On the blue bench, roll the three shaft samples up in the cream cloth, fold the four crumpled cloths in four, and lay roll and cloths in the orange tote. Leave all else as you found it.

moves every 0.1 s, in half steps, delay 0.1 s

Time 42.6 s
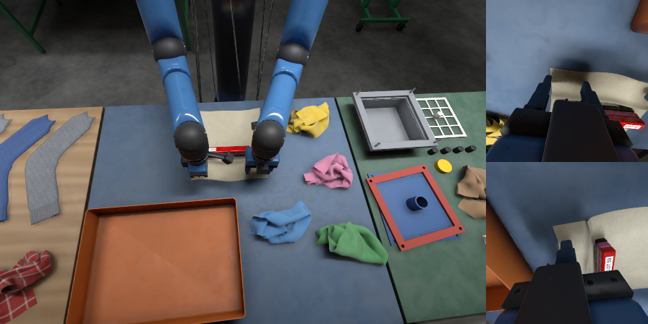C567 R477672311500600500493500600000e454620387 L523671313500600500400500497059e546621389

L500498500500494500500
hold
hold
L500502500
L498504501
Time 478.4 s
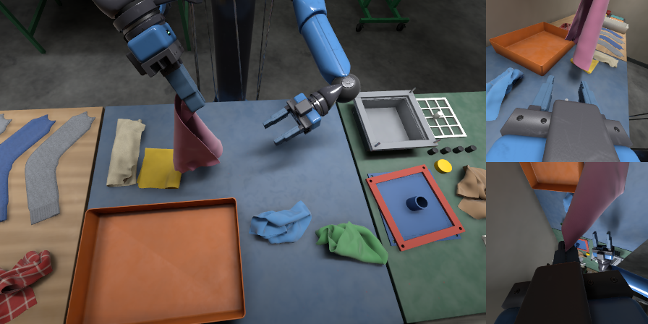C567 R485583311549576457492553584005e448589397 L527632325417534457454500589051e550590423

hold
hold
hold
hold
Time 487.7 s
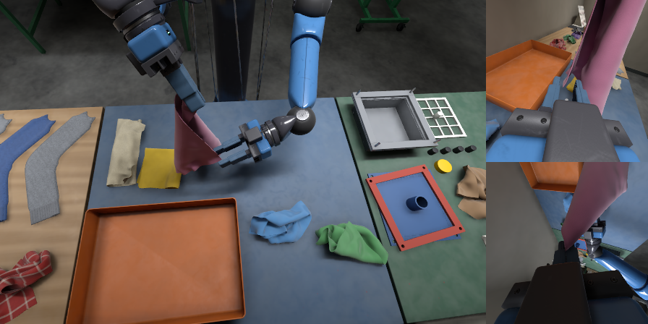C567 R485583311549576457492553584005e448589397 L491630305410524464463500593029e552590402

L496498500500502500497
hold
hold
hold
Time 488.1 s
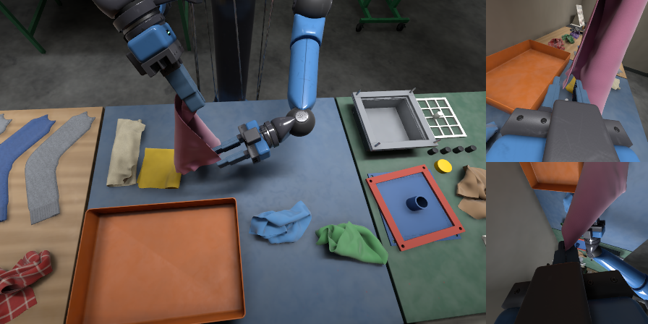C567 R485583311549576457492553584005e448589397 L490630305410524465464500593029e552590401

hold
hold
hold
hold
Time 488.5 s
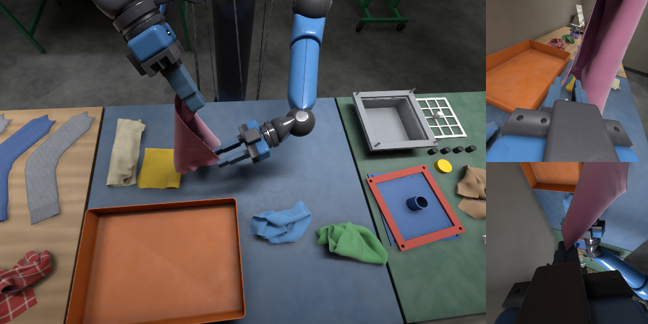C567 R485583311549576457492553584005e448589397 L490630305410524465464500593026e552590401

hold
hold
hold
hold
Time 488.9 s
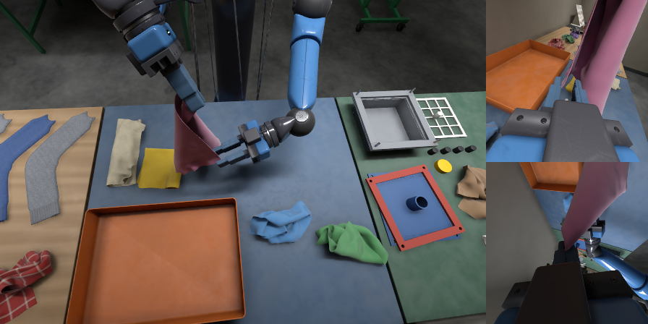C567 R485583311549576457492553584005e448589397 L490630305410524465464500593026e552590401

hold
hold
hold
hold
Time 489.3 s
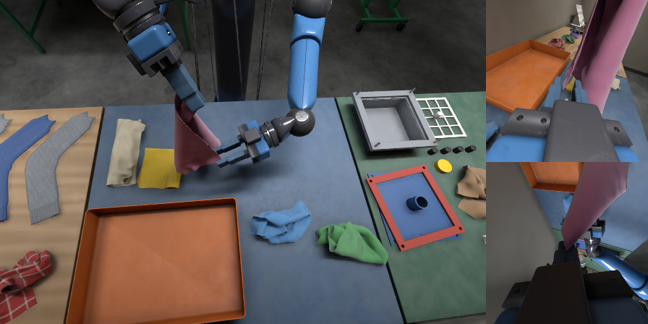C567 R485583311549576457492553584005e448589397 L490630305410524465464500593026e552590401

hold
hold
hold
hold
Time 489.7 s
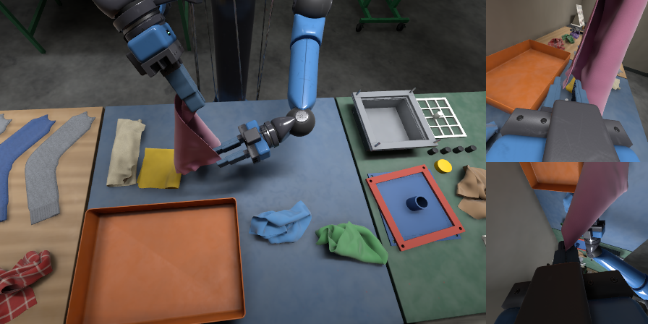C567 R485583311549576457492553584005e448589397 L490630305410524465464500593026e552590401

hold
hold
hold
hold
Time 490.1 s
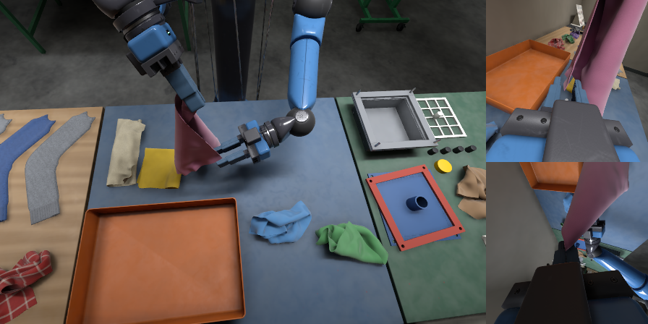C567 R485583311549576457492553584005e448589397 L490630305410524465464500593026e552590401

hold
hold
hold
hold
hold
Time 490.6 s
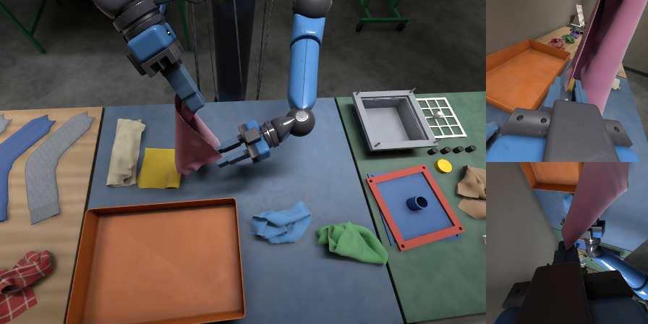C567 R485583311549576457492553584005e448589397 L490630305410524465464500593026e552590401

hold
hold
hold
hold
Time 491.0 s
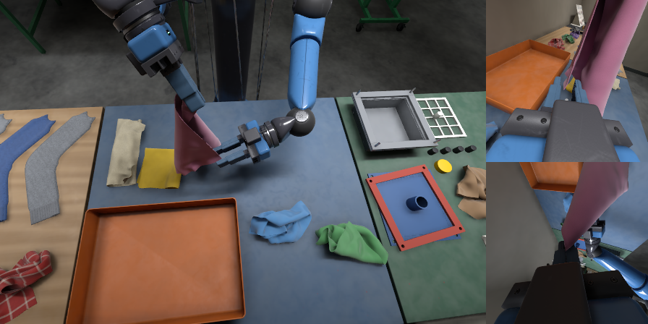C567 R485583311549576457492553584005e448589397 L490630305410524465464500593026e552590401

hold
hold
hold
hold
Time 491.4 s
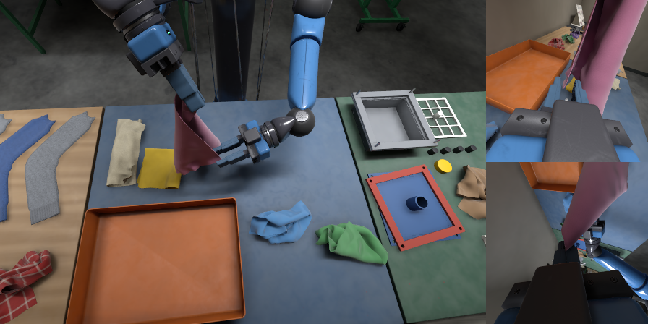C567 R485583311549576457492553584005e448589397 L490630305410524465464500593026e552590401

hold
hold
hold
hold
hold
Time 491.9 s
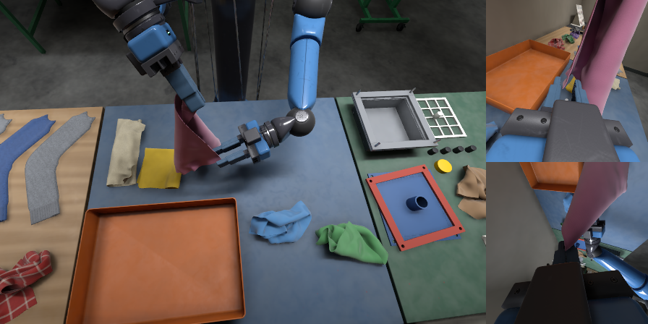C567 R485583311549576457492553584005e448589397 L490630305410524465464500593026e552590401

hold
hold
L497502499
L495502498500500500491
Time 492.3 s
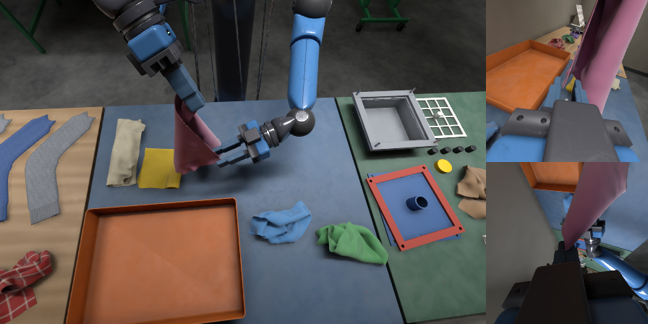C567 R485583311549576457492553584005e448589397 L490630305410524465464500593026e552590401

L493500499
L495500498
L497500499
hold
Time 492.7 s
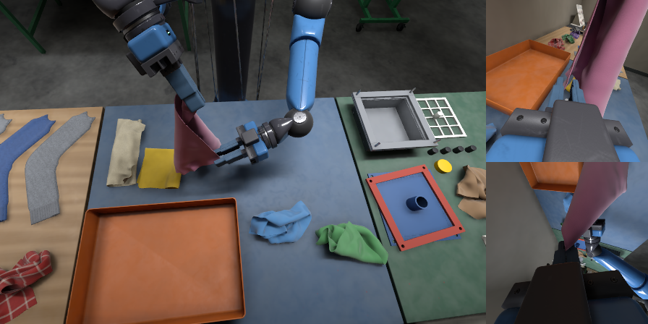C567 R485583311549576457492553584005e448589397 L489630305410524465464500593017e552590400

L498500501500500500484
hold
hold
hold
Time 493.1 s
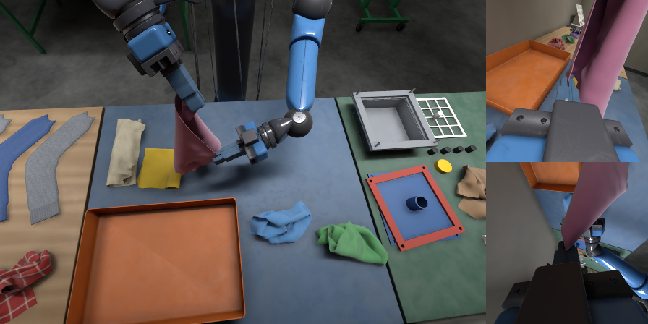C567 R485583311549576457492553584005e448589397 L489630305410524465464500593002e552590400

hold
hold
hold
hold
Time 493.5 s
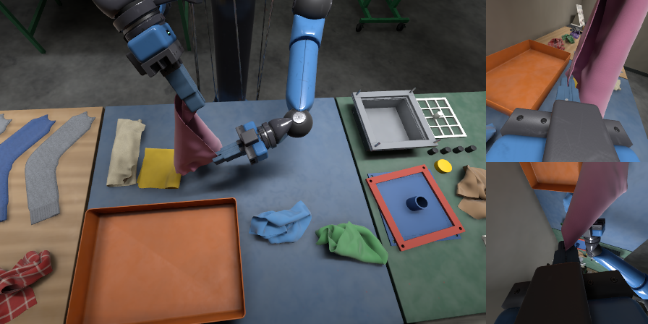C567 R485583311549576457492553584005e448589397 L489630305410524465464500593002e552590400

hold
hold
L501500502
hold
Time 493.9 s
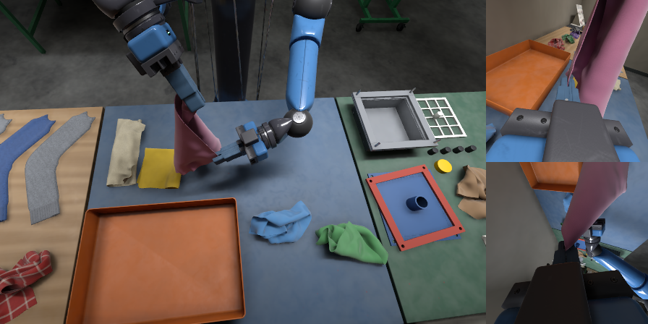C567 R485583311549576457492553584005e448589397 L489630305410524465464500593002e552590400

hold
hold
hold
hold
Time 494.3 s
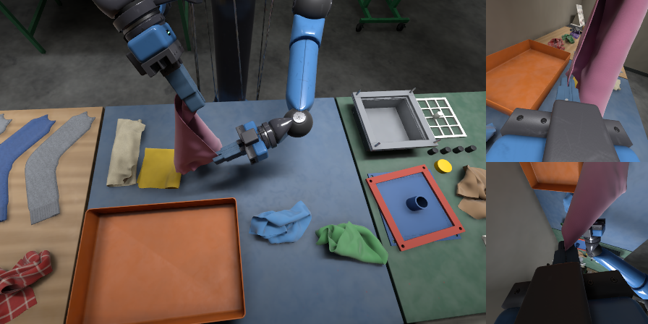C567 R485583311549576457492553584005e448589397 L489630305410524465464500593002e552590400

hold
hold
hold
hold
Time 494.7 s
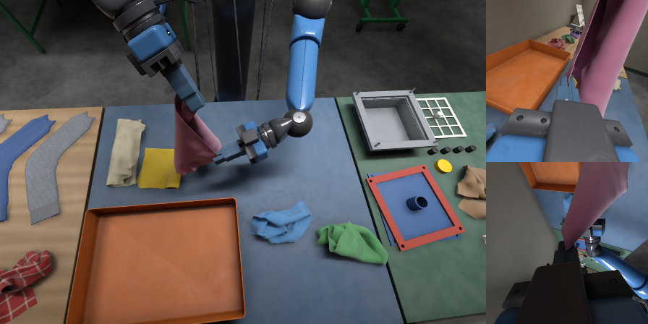C567 R485583311549576457492553584005e448589397 L489630305410524465464500593002e552590400

hold
hold
hold
hold
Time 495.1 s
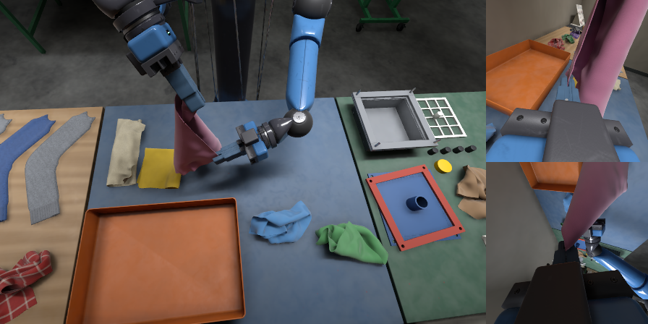C567 R485583311549576457492553584005e448589397 L489630305410524465464500593002e552590400

hold
hold
hold
hold
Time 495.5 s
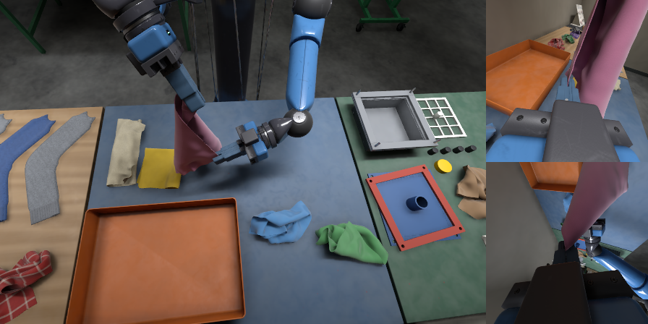C567 R485583311549576457492553584005e448589397 L489630305410524465464500593002e552590400

hold
hold
hold
hold
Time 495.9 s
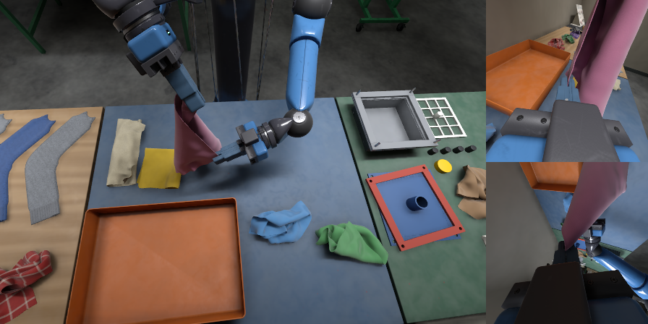C567 R485583311549576457492553584005e448589397 L489630305410524465464500593002e552590400

hold
hold
hold
hold
hold
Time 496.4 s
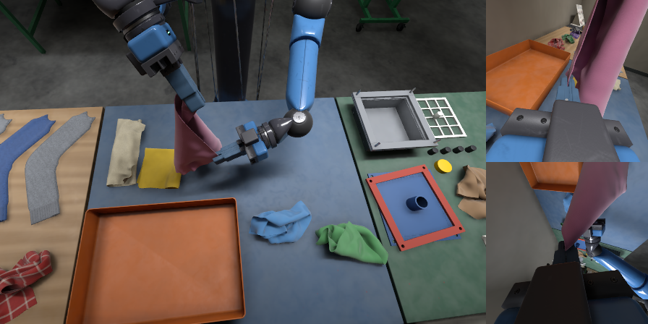C567 R485583311549576457492553584005e448589397 L489630305410524465464500593002e552590400

hold
hold
hold
hold
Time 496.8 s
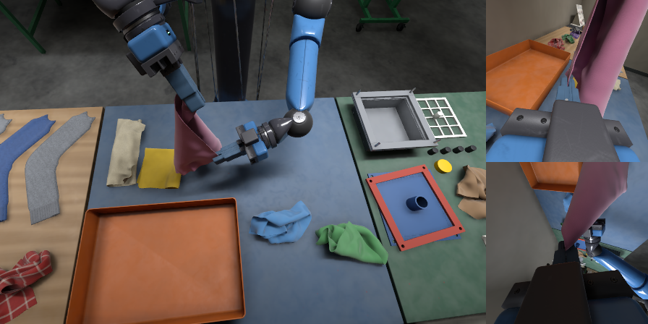C567 R485583311549576457492553584005e448589397 L489630305410524465464500593002e552590400

hold
hold
hold
hold
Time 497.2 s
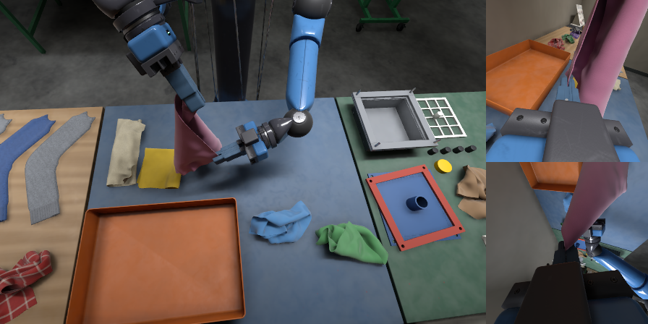C567 R485583311549576457492553584005e448589397 L489630305410524465464500593002e552590400

hold
hold
hold
hold
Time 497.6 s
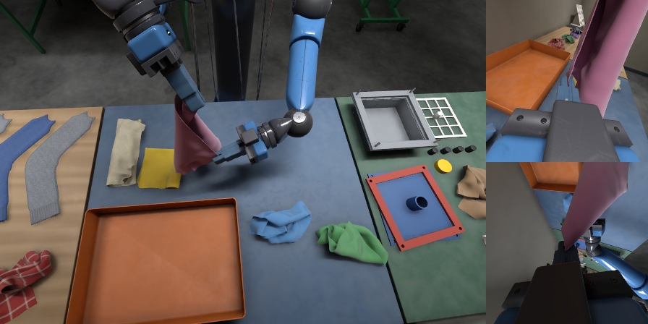C567 R485583311549576457492553584005e448589397 L489630305410524465464500593002e552590400

hold
hold
hold
hold
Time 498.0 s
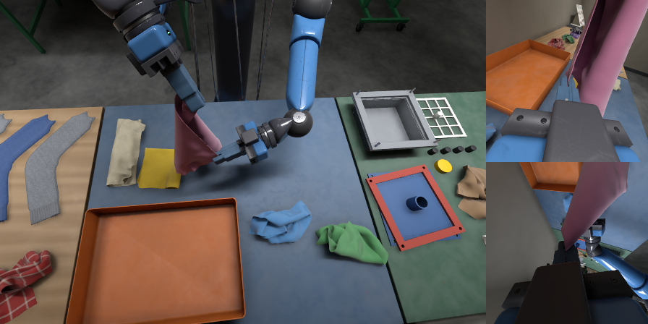C567 R485583311549576457492553584005e448589397 L489630305410524465464500593002e552590400

hold
hold
hold
hold
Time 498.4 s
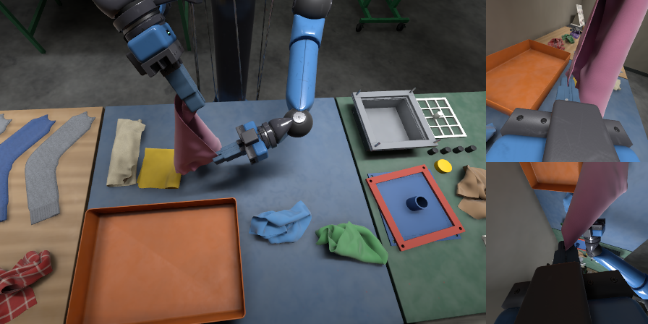C567 R485583311549576457492553584005e448589397 L489630305410524465464500593002e552590400

hold
hold
hold
hold
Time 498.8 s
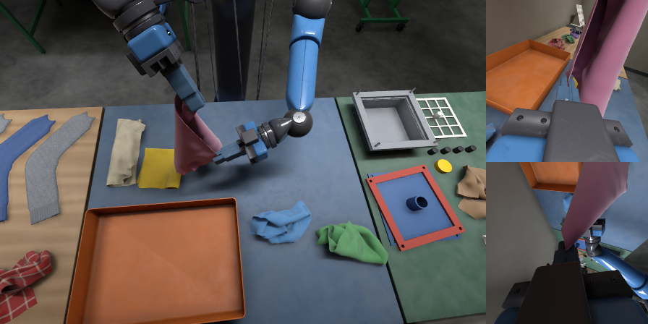C567 R485583311549576457492553584005e448589397 L489630305410524465464500593002e552590400

hold
hold
hold
hold
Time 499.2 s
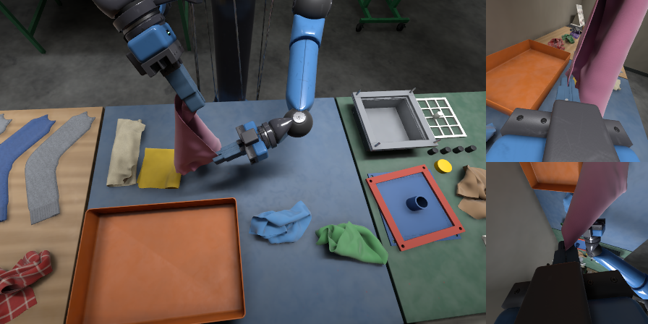C567 R485583311549576457492553584005e448589397 L489630305410524465464500593002e552590400

hold
hold
hold
hold
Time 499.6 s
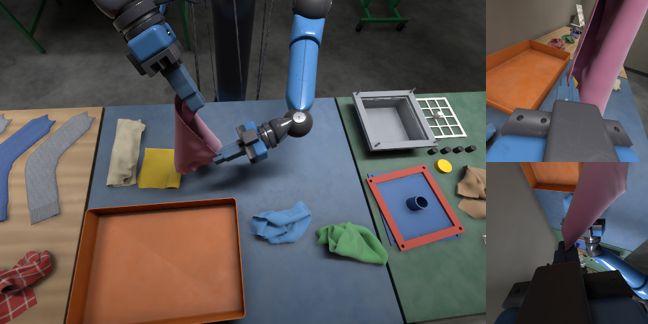C567 R485583311549576457492553584005e448589397 L489630305410524465464500593002e552590400

hold
hold
hold
hold
hold
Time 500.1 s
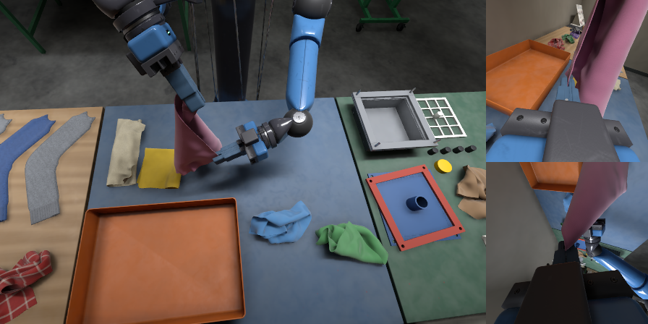C567 R485583311549576457492553584005e448589397 L489630305410524465464500593002e552590400

hold
hold
hold
hold
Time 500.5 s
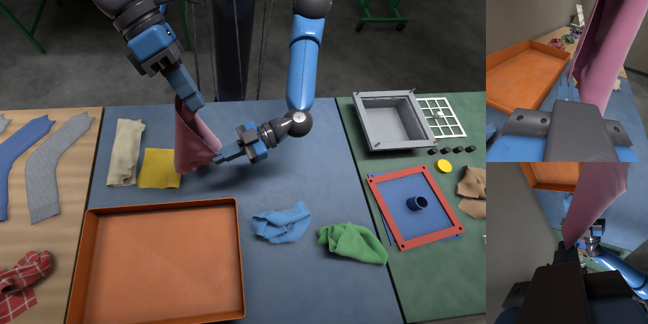C567 R485583311549576457492553584005e448589397 L489630305410524465464500593002e552590400

hold
hold
hold
R499500503498498505500 L503498501499500498500
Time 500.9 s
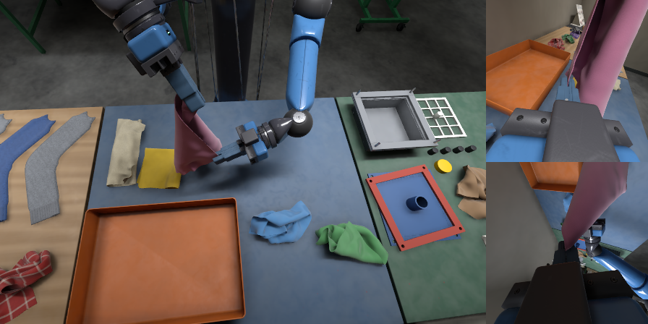C567 R485583311549576457492553584005e448589397 L489630305410524465464500593002e552590400

R499500503495496509500 L507496501499500496500
R497498503494492513500 L510494503498502494500
R495498504492490518500 L512494504499502492500
R495498504489488522500 L517494506498500490500
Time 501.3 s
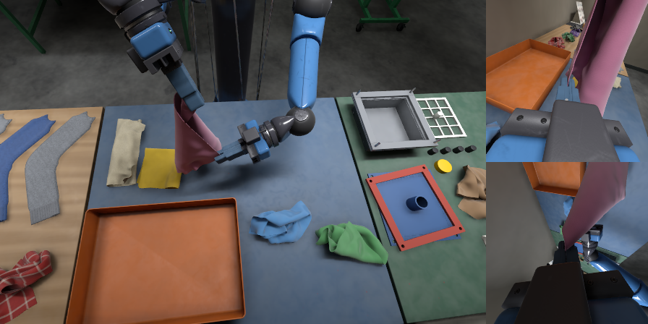C567 R485583311545578456484555582005e448589397 L491630305410527465465502594002e552590401

R495500504489484526500 L521492504498500490500
R493500505488484529500 L521488504497502488500
R493498505486484529500 L519488505497502488500
R493498505486484529500 L519488505497502488500
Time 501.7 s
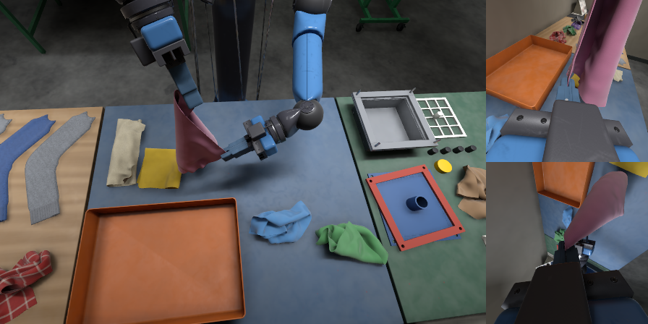C567 R483583312534582453464557574005e449589396 L495628306413534465466507594002e552591404

R495500504488484529500 L519488503497502488500
R495500504487484527500 L519488503497502488500
R494500502487484527500 L519488505497502488500
R494498502488484529500 L519488505497500488500
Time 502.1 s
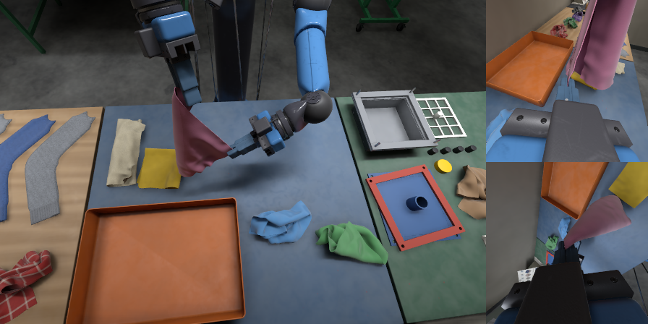C567 R482583313523583449444554562005e451589398 L499625307416541466468511594002e553591406

R494498502486484529500 L517486504497500488500
R495500504485484527500 L517486504497502486500
R495500504487484527500 L519486503497502486500
R495500504490482528500 L517486504496502489500
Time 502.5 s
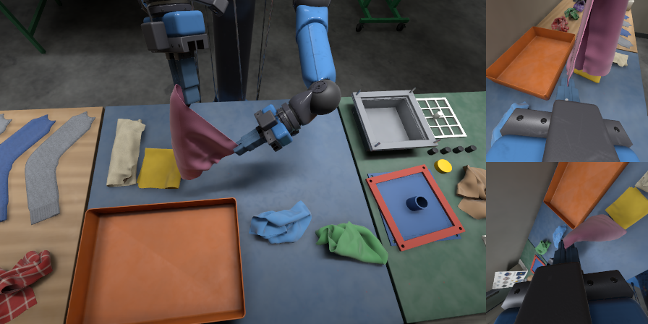C567 R481583313512581442426546549005e451590401 L503622308420549465470516594002e553591408

R494502502491480527500 L517488504498502490500
R496502501495476526500 L517488504498502490500
R497502503499476524500 L515488505497502488500
R497502503499476524500 L515488505497502488500
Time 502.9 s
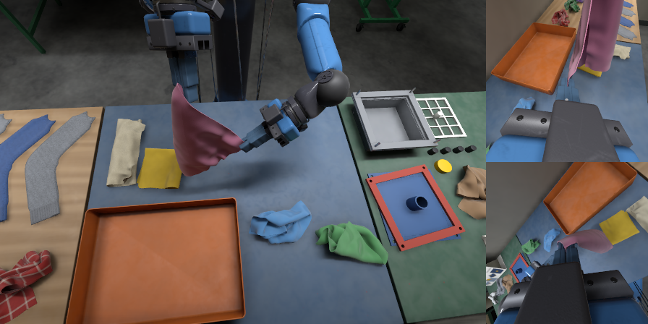C567 R480583314505579440411531533005e451590403 L507620309424554465472521594002e553591409

R495502504499474524500 L516488507498502490500
R496502506499474524500 L517488506498500490500
R496502506499474524500 L516488507497500488500
R496504506499474524500 L516490507496502489500
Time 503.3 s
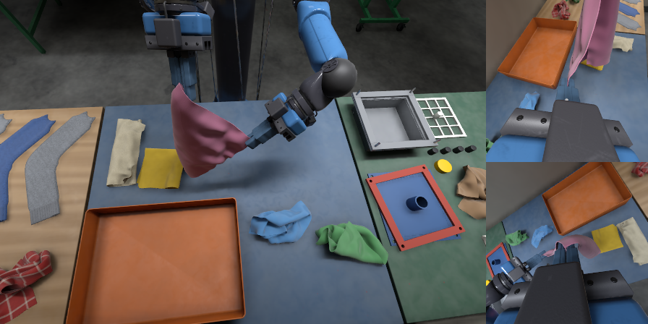C567 R479584315503580440402514515005e451590403 L511617310428560465475524594002e553591410

R495504504499476524500 L514490507496502489500
R498504505499476524500 L515488505498502490500
R498504505499474524500 L516488507498502490500
R496506506499474524500 L516488507497502488500
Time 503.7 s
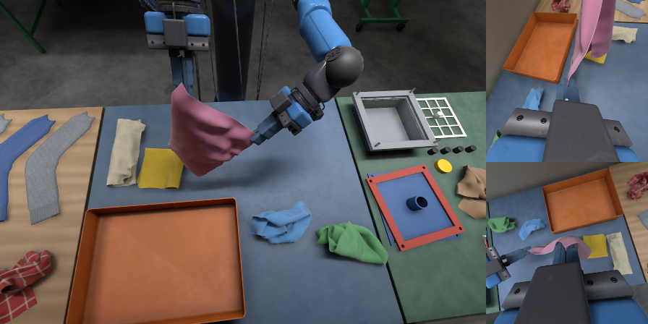C567 R479585316499579439400496496005e450590405 L514615312433565464478528593002e553591411

R497506508499474524500 L514490509497502488500
R497506508499474524500 L514490509498500490500
R495508509499476524500 L515490511498500490500
R497508510501476523500 L515490511497502488500
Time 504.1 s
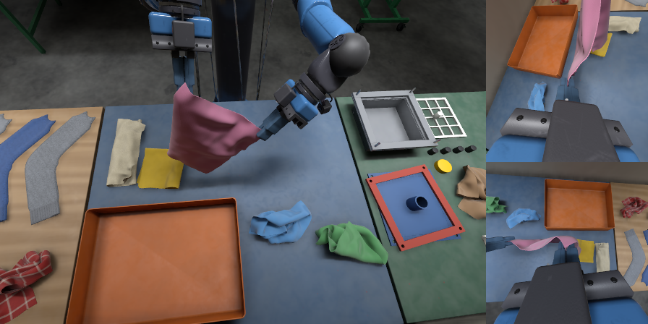C567 R478587317497579438405478476005e449591407 L518613313438570464481532593002e553591412

R497508510501474523500 L515490511497502488500
R497510510503474523500 L515490511497502488500
R497512510505476524500 L516490513498502490500
R496512510507476523500 L516490513498502490500
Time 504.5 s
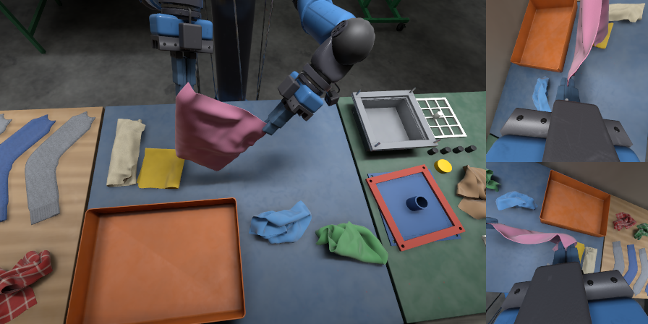C567 R477589320495579439417462459005e448591410 L521610316444574463485535593002e553591414

R496512512509476522500 L516490513497502488500
R499514513510474524500 L515492516497500488500
R499516513508474525500 L515492516497500488500
R497516514507476523500 L515492516497502488500
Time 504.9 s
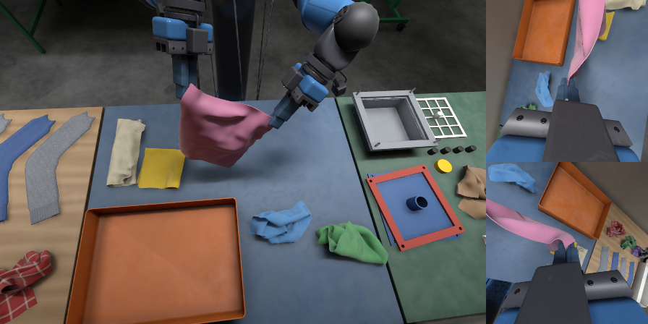C567 R476592322491581442435452442005e447591411 L525609319450578462489538592002e553591416

R497516514507476523500 L515490516497502488500
R497516514508476525500 L514490518497502488500
R499516513508476525500 L514492520497502488500
R500518515509476522500 L514492518497502488500
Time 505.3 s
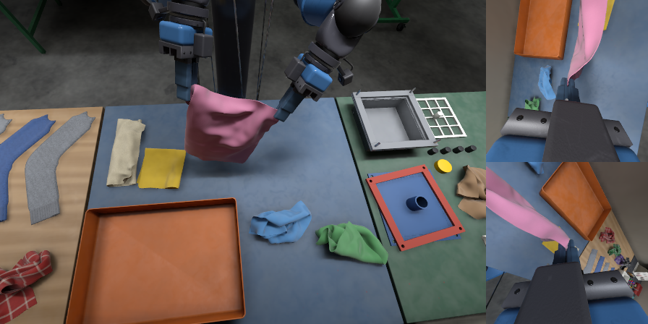C567 R476596325487583445456445428005e446591413 L528607323457581461494540591002e553591419

R498518516509476522500 L514490518498502490500
R498520516507476523500 L514490518498502490500
R500520515507476523500 L514492518497502488500
R499518513506478521500 L511492517498500490500
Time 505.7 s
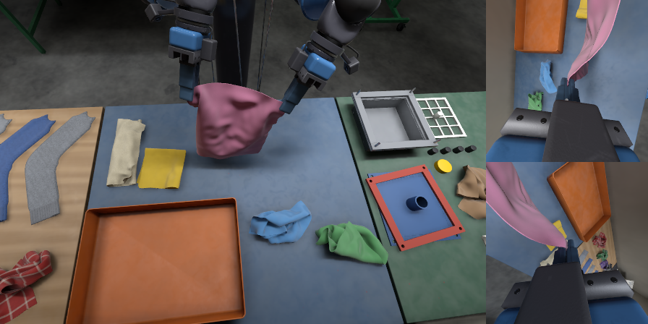C567 R476600329482583447483445418005e444591415 L531604327464584460499543590002e553591422

R501514513507482517500 L508492514497500493500
R501510508504488511500 L506494510498502494500
R500508506503492507500 L505498507499502496500
R501504504501494504500 L503498503499500498500
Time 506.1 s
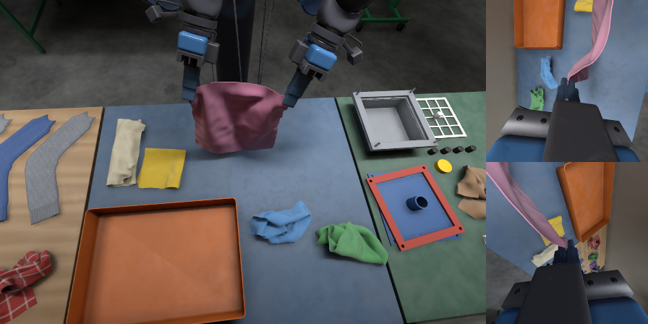C567 R476603331479583448497446416005e444591416 L533603330468585459501544590002e553590424

R500500500501498502500
hold
hold
hold
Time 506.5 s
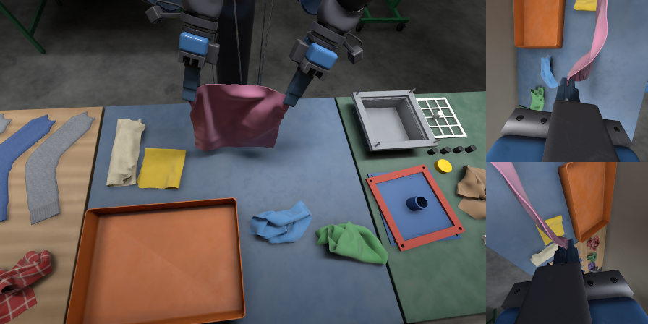C567 R476603331478583448499447415005e444591416 L533603330468585459501544590002e553590425

hold
hold
hold
hold
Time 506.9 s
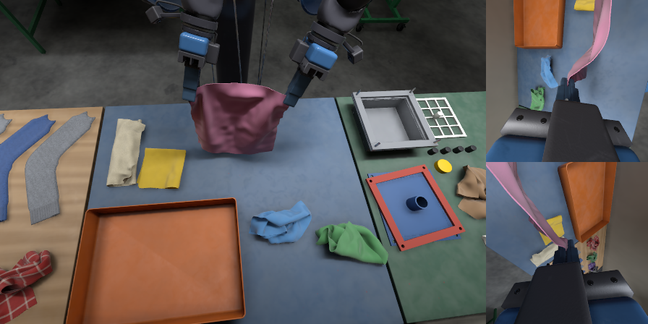C567 R476603331478583448499447415005e444591416 L533603330468585459501544590002e553590425

hold
hold
hold
hold
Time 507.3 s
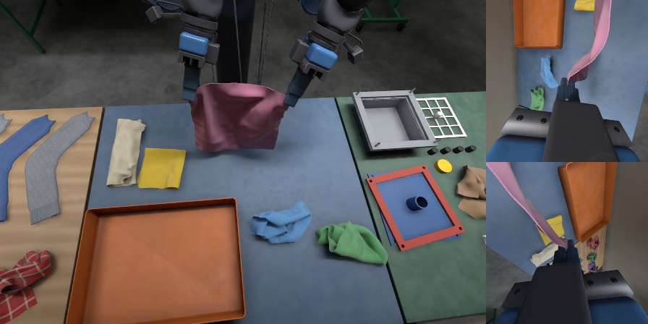C567 R476603331478583448499447415005e444591416 L533603330468585459501544590002e554590425

hold
hold
hold
hold
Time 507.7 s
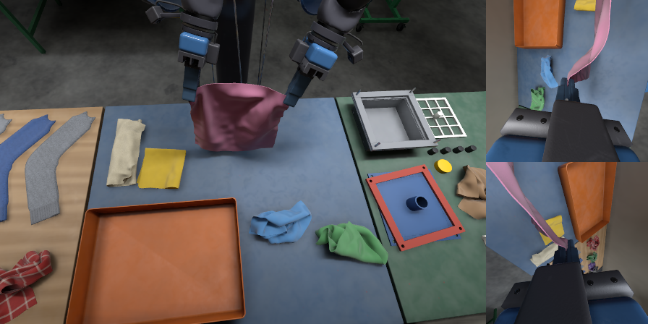C567 R476603331478583448499447415005e444591416 L533603330468585459501544590002e554590425

hold
hold
hold
hold
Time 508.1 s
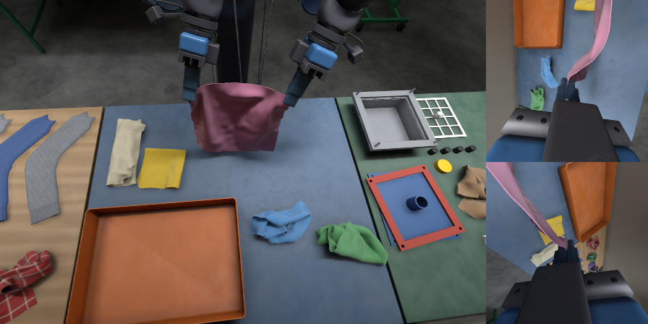C567 R476603331478583448499447415005e444591416 L533603330468585459501544590002e554590425

hold
hold
hold
hold
